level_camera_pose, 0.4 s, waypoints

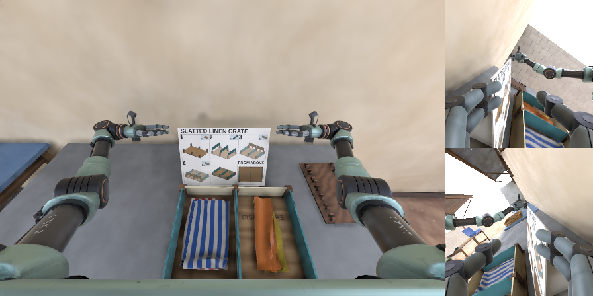R 255 420 468, -100 0 0, 0 50 87, 47, tips 0 -33 145, 12 31 147, -12 31 147. L -253 419 469, 100 0 0, 0 -50 -87, 47, tips 0 33 145, 12 -31 147, -12 -31 146. Base. Head 0 48. Camera 703, 0 75 67, 100 0 0
R564605367400500500500550587047t500500500i500500500m500500500 L437605367600500500500450413047t500500500i500500500m500500500 B500500500 E500500

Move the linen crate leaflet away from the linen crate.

R564605367400501500500549587046 L437605367600501499500451413047t500499500 B510498500
